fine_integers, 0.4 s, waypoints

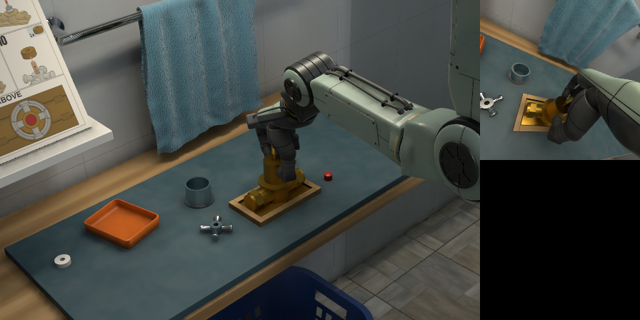R 443 -203 85, 0 0 -100, 74 -67 0, 30, tips 22 22 129, 22 90 130, 8 53 89, -13 49 79. Camera -98 792 814, 45 -72 -53, -87 -50 -6
44316,-20255,8512,-28652,-12775,8,3014,2182,2222,12900,2189,9019,13011,818,5272,8950,-1325,4852,7934

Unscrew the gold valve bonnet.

44285,-20162,8513,-30583,-7028,-33,2994,2236,2245,12848,2171,9016,12986,820,5198,8895,-1327,4852,7945
